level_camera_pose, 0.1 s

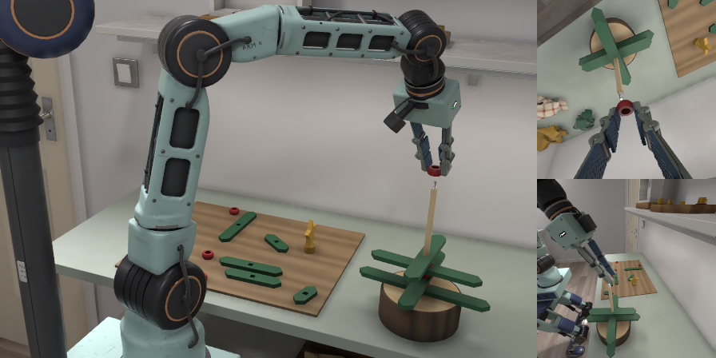R 317 399 1074, 30 87 39, -79 0 61, 25. Base. Camera 746, 1 38 93, 100 -2 0
R579600518530587539421500561025 B500500500

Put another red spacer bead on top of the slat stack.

R580602517530587538421500561015
